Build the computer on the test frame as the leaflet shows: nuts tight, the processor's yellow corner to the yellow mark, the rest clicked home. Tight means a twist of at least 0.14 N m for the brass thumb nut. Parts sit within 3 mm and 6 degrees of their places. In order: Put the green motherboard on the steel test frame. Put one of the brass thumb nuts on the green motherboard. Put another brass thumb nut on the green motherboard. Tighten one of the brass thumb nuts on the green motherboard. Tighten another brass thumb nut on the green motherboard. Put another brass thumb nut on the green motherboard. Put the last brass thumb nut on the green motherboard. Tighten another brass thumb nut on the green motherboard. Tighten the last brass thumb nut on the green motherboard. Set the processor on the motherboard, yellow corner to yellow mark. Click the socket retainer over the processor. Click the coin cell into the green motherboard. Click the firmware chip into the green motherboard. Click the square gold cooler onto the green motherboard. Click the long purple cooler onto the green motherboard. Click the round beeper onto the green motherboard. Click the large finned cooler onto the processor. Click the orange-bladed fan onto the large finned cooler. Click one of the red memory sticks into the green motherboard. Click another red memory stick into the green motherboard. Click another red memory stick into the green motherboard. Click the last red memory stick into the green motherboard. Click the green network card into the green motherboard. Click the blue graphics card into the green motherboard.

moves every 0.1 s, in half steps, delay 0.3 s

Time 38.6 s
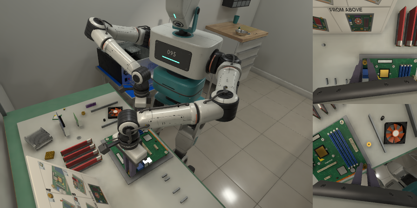C540 R492666410501600500508500600016e438570455 L488666342501600500436501577017e560591359

hold
R502500501
hold
R500500500
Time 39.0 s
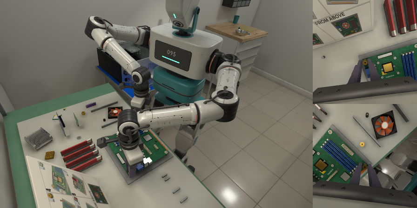C540 R492666410500600500527500596023e439569455 L488666341501600500453501588023e560591358

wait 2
R500500500500452500500e500502500 L499502502500452500500
R500500500500404500500 L500500500498404499500
R500500500500386500500 L500500500498386499500e499492502
R500500500500384500500 L498500499499386502500
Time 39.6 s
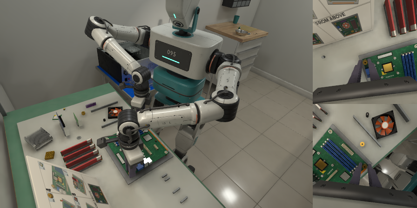C540 R492666410500600500523500597023e439569455 L488666342501600500449501586023e560591358

R500500500500384500500 L500500500499386502500
R500500500500386500500 L500500500500384500500e499492502
R498500499500386500500 L500500500500384500500
R500500500498384499500 L500500500498384499500
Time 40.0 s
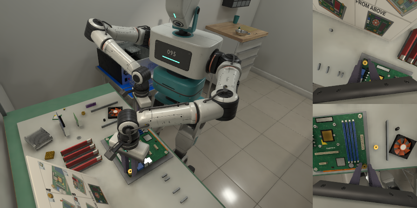C540 R492666410500600501441499581023e437573455 L488666341500600499402501518023e560590358

R500502500498384499500e495510502 L500500500498386499500
R500500500500386500500 L500500500499386502500
R500500500500386500500 L500500500499384502500e500490500
R500500500500384500500 L500500500500384500500
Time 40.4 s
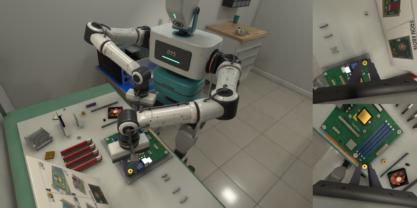C540 R492666410500600500400500508023e436576455 L488666342501600500423501436023e560589359

R500500500500384500500 L499498502500386500500
R500500500500386500500 L500500500500386500500
R500500500500386500500e500506500 L503502499498384499500e497492501
R500500500500384500500 L500500500498384499500
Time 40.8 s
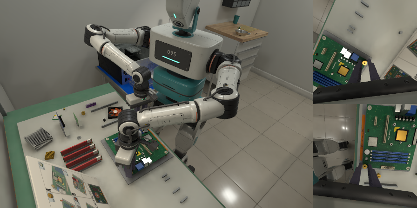C540 R492666410500600500430500429023e435579455 L488666342501600500499500400023e560588359

R500500500500384500500 L499498502499386502500
R500500500500386500500 L500500500499386502500e500494500
R500500500500386500500 L501502498500384500500
R500500500500384500500 L498500499499384502500e497490501
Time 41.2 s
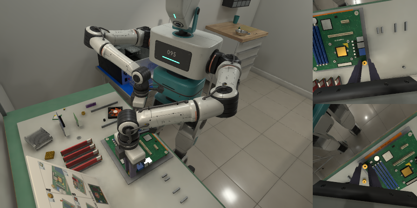C540 R492666410500600500509500400023e435581455 L488666342501600499576499435023e560587359

R500500500500384500500 L500500500499384502500
R500500500500386500500 L502498501500386500500
R500500500500386500500e501502498 L500500500500386500500e499492504
R500500500500384500488 L500500500497384501488
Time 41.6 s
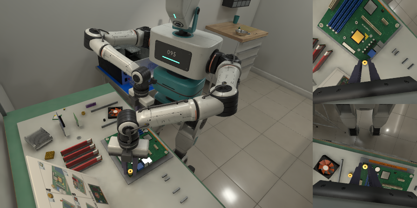C540 R492666410500600500582500443023e434583455 L488666342501600499599499516023e559585359

R500500500500384500500 L500498500497384501500
R500500500500400500500 L500500500500402500500
R500500500499482502500 L500502500500482500500e497496501
R500502500499568502500 L500502500500568500500
